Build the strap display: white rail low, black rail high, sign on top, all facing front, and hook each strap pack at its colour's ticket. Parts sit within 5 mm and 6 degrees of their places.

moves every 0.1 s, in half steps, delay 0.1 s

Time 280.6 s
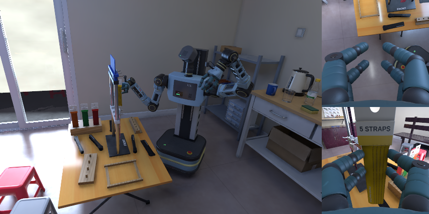C524 R425629610478505403402500522035t518474630i519526630m481526631r481474631e490680662 L567581509447584488478500598022t519519631i519481631m481480631r481519630e642588546

R560448368504478498500
R562446368504480498500
R564444368504484498500
R564444368504488500500
R566444371502494500500e436474449
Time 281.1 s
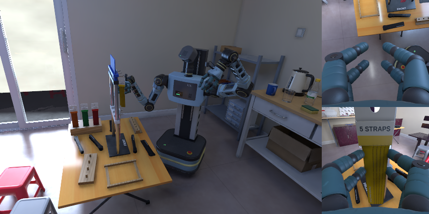C524 R435620587490508401400500510035t518474630i519526630m481526631r481474631e481678658 L567581509447584488478500598022t519519631i519481631m481480631r481519630e642588546

R566444371502500500500e438470439
R568444371502510500500t500521493i500463482m500462481e443466428
R568446373500518500500e450462416
R563450378500530500500
R556452388498538500500
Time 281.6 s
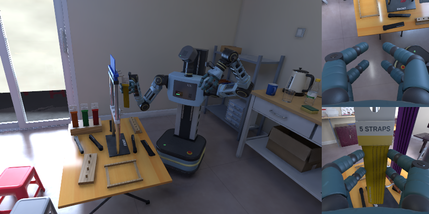C524 R448609559488511401401501512035t518474630i519526630m481526631r481474631e467671643 L567581509447584488478500598022t519519631i519481631m481480631r481519630e642588546

R547456405496546502500
R540462421494550502500
R531466438494552504500
R524472450494554504500
R519474459494554504500
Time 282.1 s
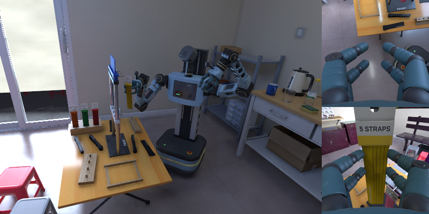C524 R455602542459510409409501541035t518474630i519526630m481526631r481474631e468664624 L567581509447584488478500598022t519519631i519481631m481480631r481519630e642588546

R515478463494554504500
R510480469494554504500
R508482473496554506500e527462432
R506484476496554506500e527460438
R506484476496554506500e527458440
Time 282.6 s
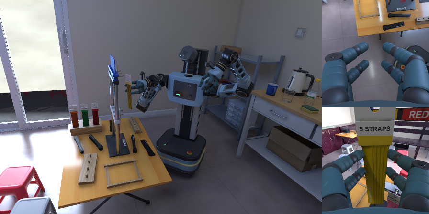C524 R457598535430506429429500570035t518474630i519526630m481526631r481474631e473658609 L567581509447584488478500598022t519519631i519481631m481480631r481519630e642588546

R504484478496554506500
R503484480496552506500
R503486484498546506500
R501488488498538506500
R501492492
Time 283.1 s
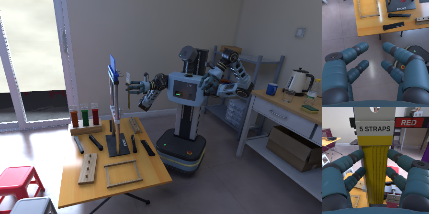C524 R457596532410502457457500590035t518474630i519526630m481526631r481474631e479650599 L567581509446584488478500598022t519519631i519481631m481480631r481519630e642588546

hold
hold
R500498502500502500500
hold
hold
